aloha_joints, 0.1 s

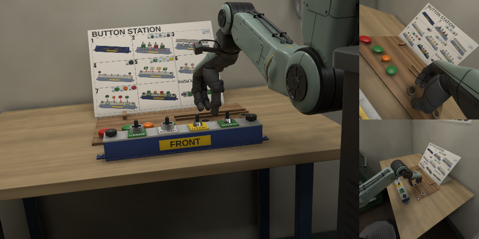R joints -4 4 107 5 -74 -8, 606 72 54, 0 0 -100, 98 21 0, 39, tips 20 27 148, 31 85 150, 8 85 150, -13 49 80. Torso joints 746. Base. Camera -371 326 331, 94 -16 -29, -19 -98 -7
[-0.067, 0.075, 1.860, 0.092, -1.288, -0.136, 0.34, 0.020, 0.027, 0.148, 0.031, 0.085, 0.150, 0.008, 0.085, 0.150, -0.013, 0.049, 0.080, 0.746, 0.000, 0.000, 0.000]

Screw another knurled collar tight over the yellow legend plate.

[-0.079, 0.081, 1.830, 0.085, -1.262, -0.126, 0.34, 0.020, 0.027, 0.148, 0.030, 0.086, 0.150, 0.008, 0.085, 0.149, -0.013, 0.049, 0.079, 0.746, 0.000, 0.000, 0.000]
